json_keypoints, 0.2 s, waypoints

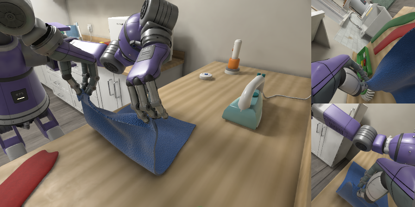R 472 77 175, 0 0 -100, -8 100 0, 0, tips 17 36 124, 22 52 125, 3 49 126, -12 46 122. L 705 103 177, 34 -2 -94, -24 97 -11, 0, tips 17 -46 122, 26 -58 125, 6 -42 122, -12 -48 122. Camera 907 -120 371, -57 66 -49, 76 65 -1
{"right": {"points": [472.5, 76.7, 294.9, 472.9, 67.1, 174.8, 471.3, 87.1, 174.9], "thumb": [16.5, 36.4, 123.9], "index": [21.6, 52.3, 124.7], "middle": [2.9, 49.1, 125.8], "ring": [-12.4, 46.4, 121.9]}, "left": {"points": [664.4, 105.9, 289.5, 703.0, 112.9, 175.7, 707.7, 93.6, 177.8], "thumb": [16.7, -45.9, 122.1], "index": [26.2, -57.7, 125.0], "middle": [5.8, -42.2, 121.9], "ring": [-12.4, -48.3, 121.9]}}

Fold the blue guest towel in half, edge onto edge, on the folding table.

{"right": {"points": [463.3, 117.1, 276.9, 462.8, 108.0, 156.8, 461.0, 127.9, 156.9], "thumb": [20.8, 75.2, 102.8], "index": [19.0, 31.2, 113.7], "middle": [4.8, 36.2, 118.5]}, "left": {"points": [658.1, 148.1, 272.7, 693.0, 156.9, 157.7, 697.8, 137.5, 159.4], "thumb": [20.9, -76.2, 103.2], "index": [19.6, -37.0, 115.3], "middle": [4.9, -37.7, 119.3], "ring": [-12.5, -48.3, 121.9]}}
